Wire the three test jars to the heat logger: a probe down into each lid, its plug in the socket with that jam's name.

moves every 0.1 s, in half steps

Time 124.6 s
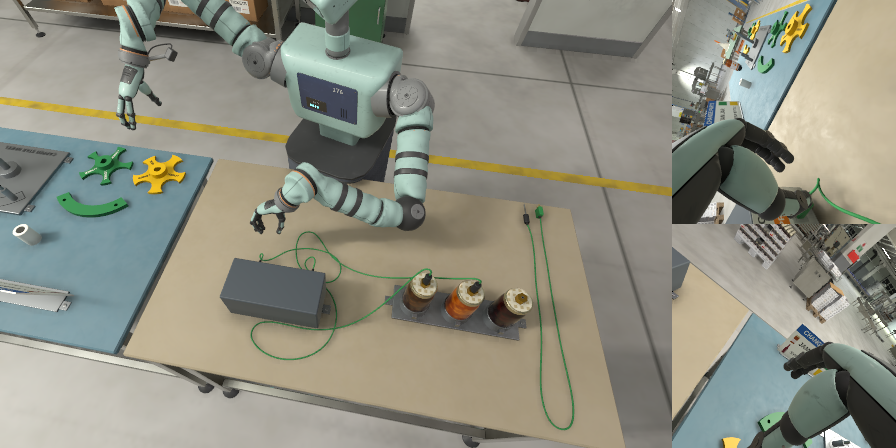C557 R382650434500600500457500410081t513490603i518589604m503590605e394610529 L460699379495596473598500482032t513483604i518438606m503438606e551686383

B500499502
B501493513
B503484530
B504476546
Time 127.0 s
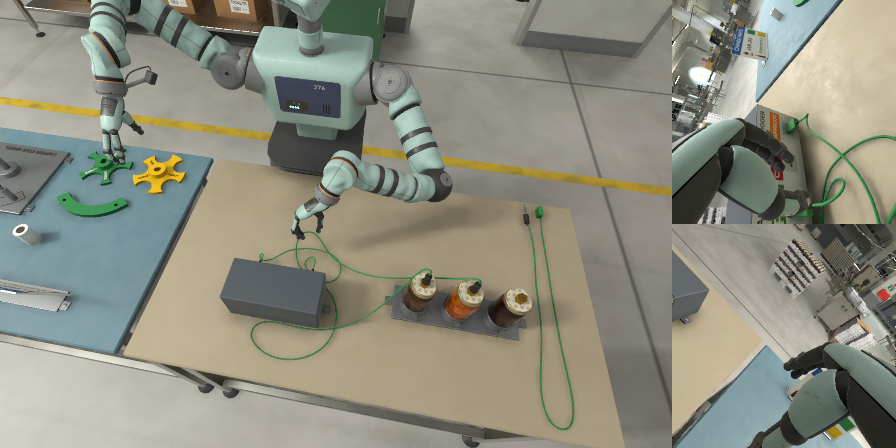C557 R382650406500600500482500402081t513490603i518589604m503590605e367610501 L487697376507597475595501531032t513483604i518438606m503438606e572684405

L602488518505458503500e581486536
L603488520505458503500e582478542
L603490520504458500500
L603492520504458500500
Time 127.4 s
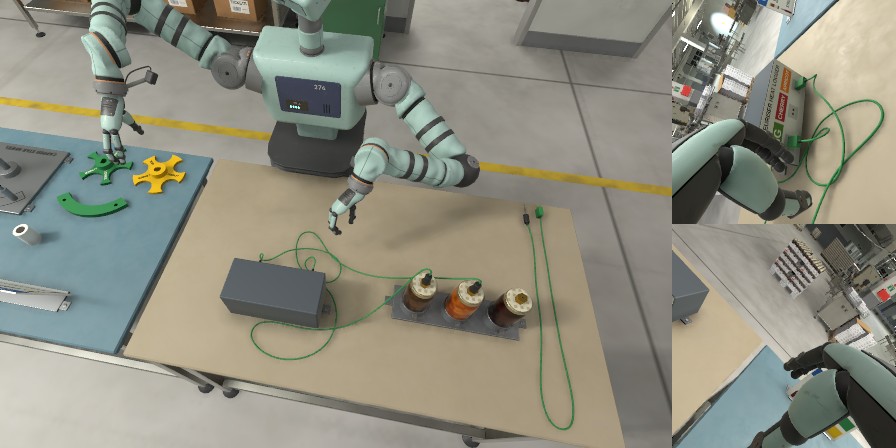C557 R382650406500600500482500402081t513490603i518589604m503590605e367610501 L512695380512598482578502562032t513483604i518438606m503438606e590680415

L604494518503458502500
L604496518503456502500e574464570
L603496520503456502500e570458577
L605496521503458502500e565452585
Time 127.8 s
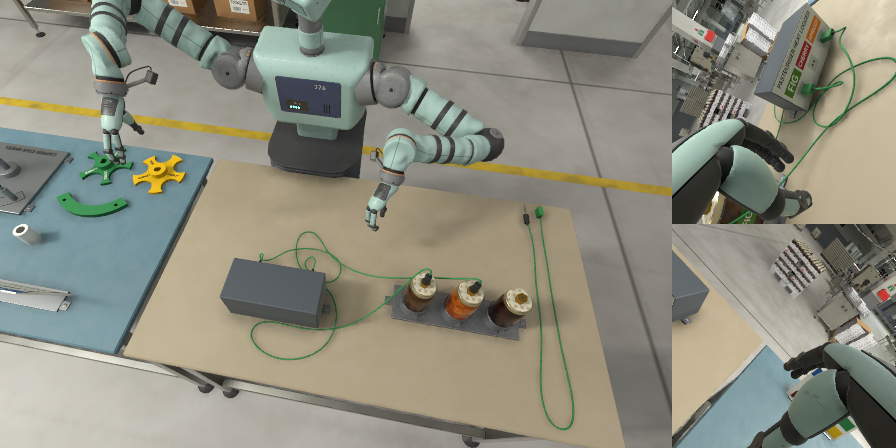C557 R382650406500600500482500402081t513490603i518589604m503590605e367610501 L535695384514598489554502584032t513483604i518438606m503438606e608671431

L606496519502458504500e557450594
L604498518502458504500e545454594
L603498520501458503500e533474594
L603500520501456503500e522508589
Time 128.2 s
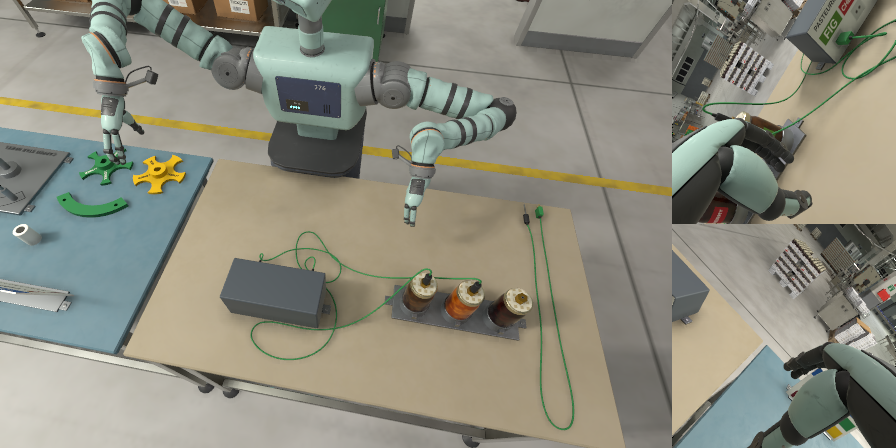C557 R382650406500600500482500402081t513490603i518589604m503590605e367610501 L557695388513599494526502597032t513483604i518438606m503438606e618663452

L606502519501456503500e510528582
L608504520502456501500e506532577
L608504520501456503500e499534573
L605506521501458503500e495532568
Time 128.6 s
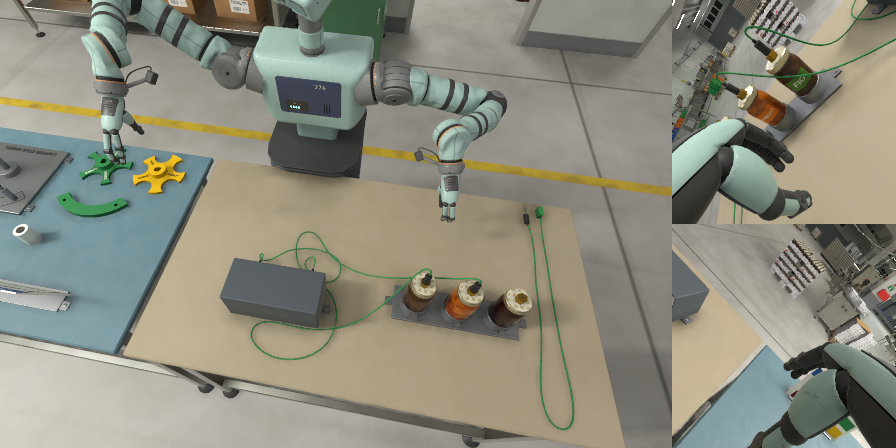C557 R382650406500600500482500402081t513490603i518589604m503590605e367610501 L580696392511599499493502600032t513483604i518438606m503438606e620671470

L605506521501458503500e494526560
L607506522501456503500e492524551
L607506522499456502500
L605508521499456502500
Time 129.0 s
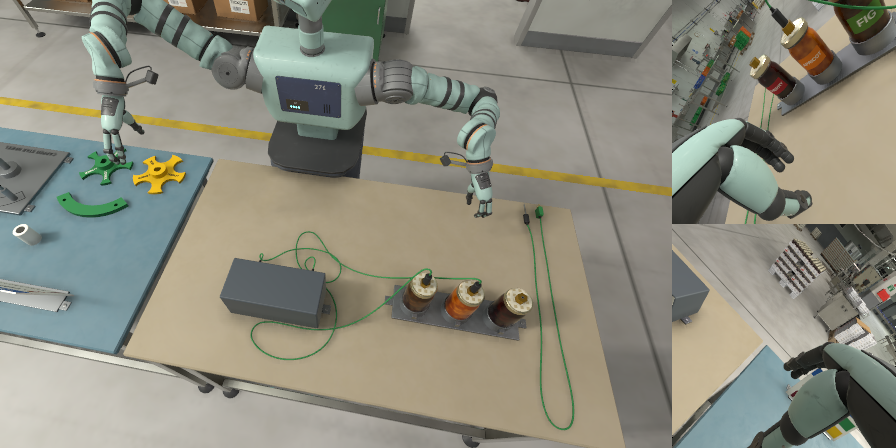C557 R382650406500600500482500402081t513490603i518589604m503590605e367610501 L603698396507600502462501592032t513483604i518438606m503438606e618677482

L605510521499456502500
L605512521499458502500
L604514522498458503500e491516518
L606514523498456503500e491520511
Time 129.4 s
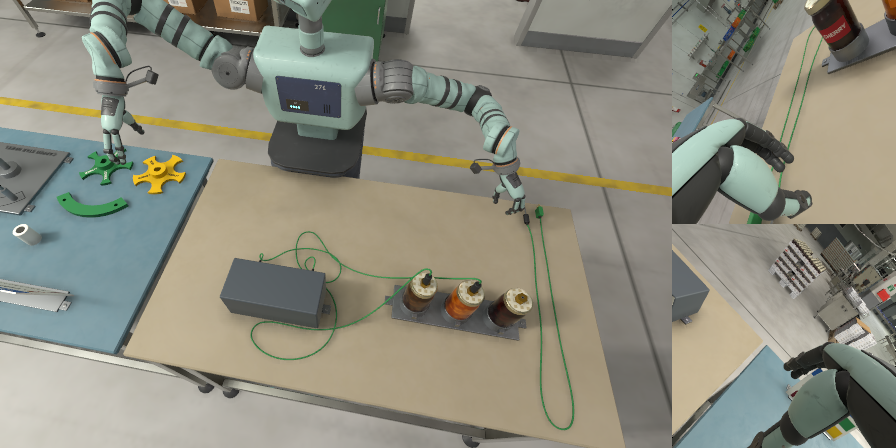C557 R382650406500600500482500402081t513490603i518589604m503590605e367610501 L626701400503600502434500576032t513483604i518438606m503438606e617679488

L604516522499456502500e493516503
L601522520497458501500e496510500
L593528520497460501500e496512495
L577540517497466501500
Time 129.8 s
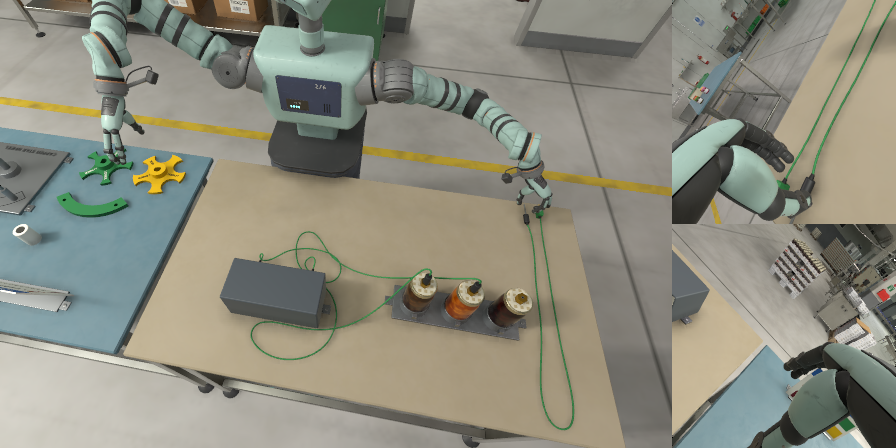C557 R382650406500600500482500402081t513490603i518589604m503590605e367610501 L647707404500600501415500552032t513483604i518438606m503438606e615682487

L557552514497474501500
L539546510498482499500
L524534508498488499500
L511516505
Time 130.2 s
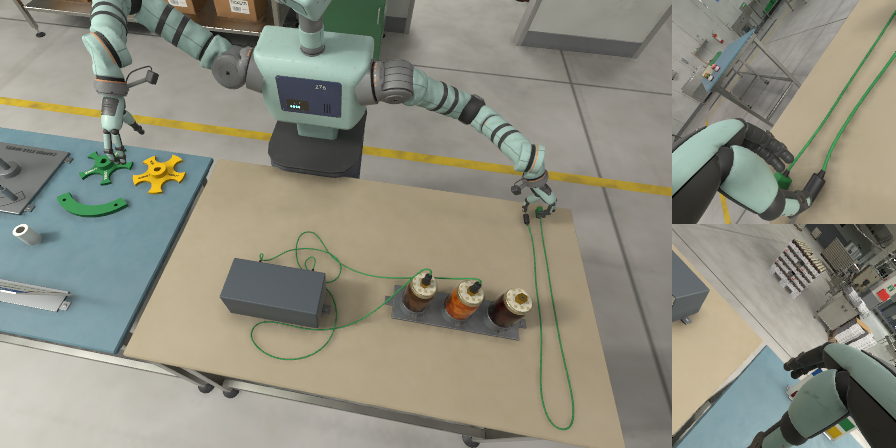C557 R382650406500600500482500402081t513490603i518589604m503590605e367610501 L654716405500600500409500542032t513483604i518438606m503438606e614686486

L502502504
hold
hold
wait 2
L497498501
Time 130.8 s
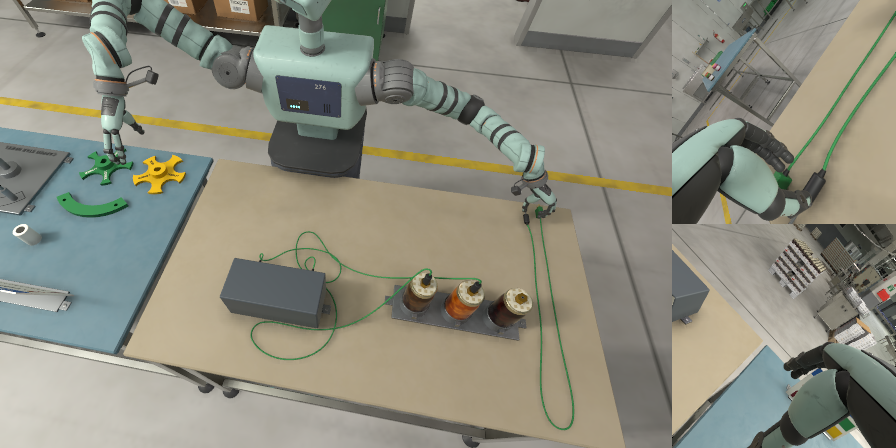C557 R382650406500600500482500402081t513490603i518589604m503590605e367610501 L654716406500600500409500542032t513483604i518438606m503438606e613687486

hold
hold
hold
L497510501500498500500
L498524499
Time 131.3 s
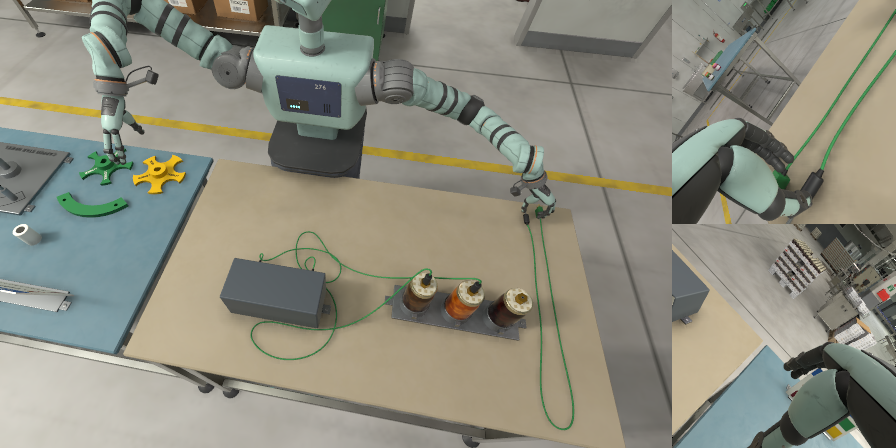C557 R382650406500600500482500402081t513490603i518589604m503590605e367610501 L654718405500600500409500541032t513483604i518438606m503438606e613687486

L500528500
L500528500
L499524502
L499516502
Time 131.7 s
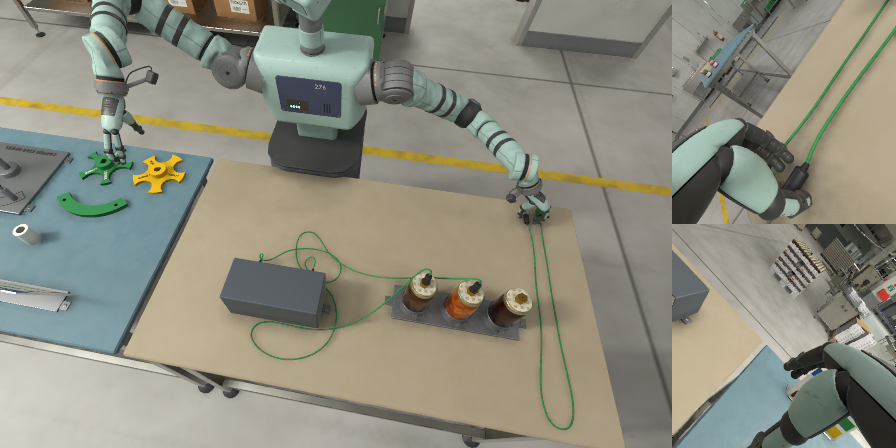C557 R382650406500600500482500402081t513490603i518589604m503590605e367610501 L654725405500600500409500541032t513483604i518438606m503438606e612690486

L499506502
hold
L499496502
hold
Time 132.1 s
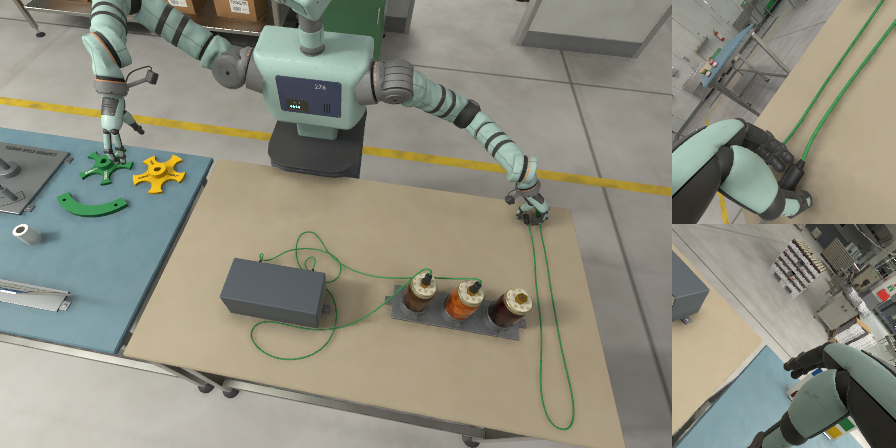C557 R382650406500600500482500402081t513490603i518589604m503590605e367610501 L654726405500600500409500541032t513483604i518438606m503438606e611691486

Lt500497500i500504500m500503500
Lt500495500i500507500m500506500
Lt500495500
Lt500495500i500507500m500506500
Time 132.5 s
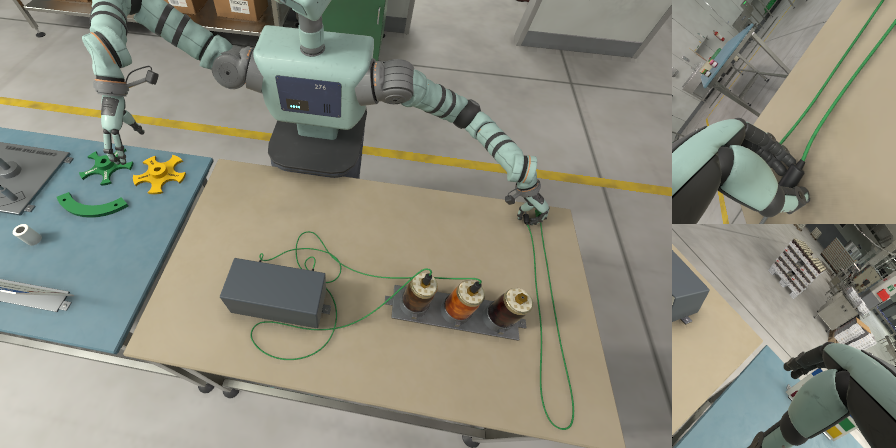C557 R382650406500600500482500402081t513490603i518589604m503590605e367610501 L654726405500600500409500541022t513478604i518444606m503443606e611691486

Lt500496500i500507500m500506500
Lt500496500i500507500m500506500
Lt499496500i500507499m500506499
Lt500501500i500502499m500506500
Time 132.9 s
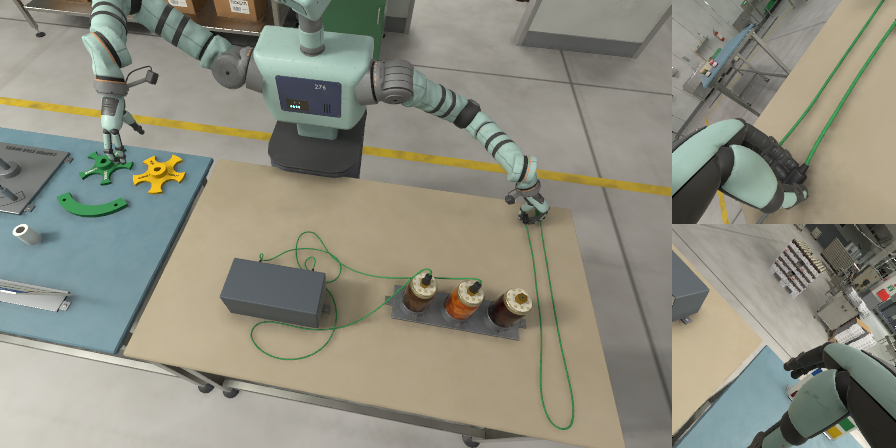C557 R382650406500600500482500402081t513490603i518589604m503590605e367610501 L654726405500600500409500541014t512476605i518450606m503450605e611691486

Lm500505500
Lt500498499i500502499m500501500
Lt501490498i499506499m500500499
Lt501484496i499509497m500501498
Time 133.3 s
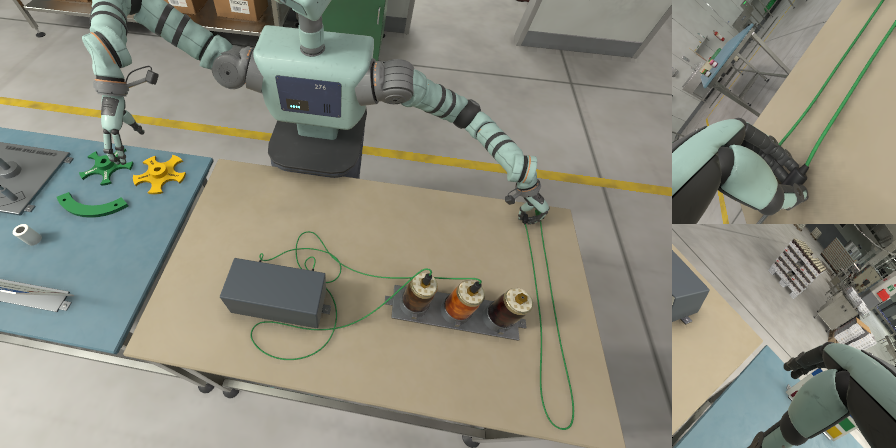C557 R382650406500600500482500402081t513490603i518589604m503590605e367610501 L654726405500600500409500541012t513476605i518451606m503451605e611691486

L499494502t501482495i499512496m501504498
L499476502
L498452499m500505498
L491436488491502499500m500506497
